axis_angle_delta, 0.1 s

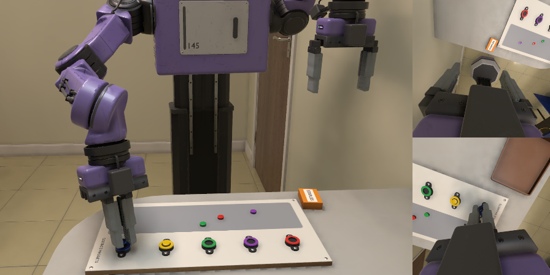R 698 -256 27, 23 10 -97, 41 -91 0, 11. L 560 161 230, 0 0 -100, 0 -100 0, 94. Camera 1230 -215 379, -93 16 -33, 17 99 0

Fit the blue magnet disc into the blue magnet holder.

right position: 0.0 0.0 -0.2; gripper: 0.0
left position: 0.0 0.0 0.0
